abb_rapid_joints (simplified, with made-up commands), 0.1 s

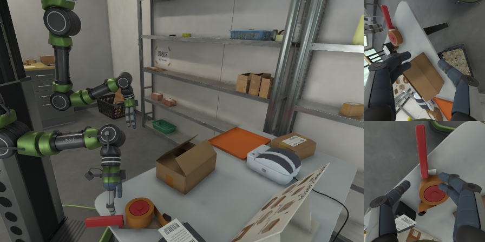R joints -9 -1 100 -40 -94 -99, 469 -228 116, 0 0 -100, -24 97 0, 58, tips 0 -38 146, 12 37 147, -12 37 146. L joints 8 -16 131 -6 -106 -88, 392 200 221, 26 -52 -81, -8 82 -56, 54, tips 0 36 145, 12 -35 147, -12 -35 147. Torso joints 659. Base. Camera 747 -749 666, -9 92 -39, 99 12 4
T_ROB_R: MoveAbsJ [-9.3,-0.9,99.7,-39.8,-93.8,-99.0], v10, fine, tool0;
T_ROB_R: g_MoveTo 57.6;
T_ROB_R: Set_thumb [0.0,-37.8,145.7];
T_ROB_R: Set_index [11.5,37.0,146.9];
T_ROB_R: Set_middle [-11.5,36.7,146.4];
T_ROB_L: MoveAbsJ [8.3,-15.5,130.9,-6.4,-106.0,-87.7], v10, fine, tool0;
T_ROB_L: g_MoveTo 54.0;
T_ROB_L: Set_thumb [0.0,36.4,145.2];
T_ROB_L: Set_index [11.5,-34.9,146.8];
T_ROB_L: Set_middle [-11.5,-34.6,146.7];
Set_torso [658.6];
Set_base [0.0,0.0,0.0];

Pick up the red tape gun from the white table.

T_ROB_R: MoveAbsJ [-9.3,-1.0,99.2,-39.8,-93.3,-98.6], v20, fine, tool0;
T_ROB_R: g_MoveTo 48.5;
T_ROB_R: Set_thumb [0.0,-32.8,145.7];
T_ROB_R: Set_index [11.5,32.0,146.9];
T_ROB_R: Set_middle [-11.5,31.7,146.4];
T_ROB_L: g_MoveTo 54.4;
T_ROB_L: Set_thumb [0.0,36.9,145.5];
T_ROB_L: Set_index [11.5,-35.2,146.7];
T_ROB_L: Set_middle [-11.5,-34.7,146.6];
Set_base [0.0,0.2,0.0];
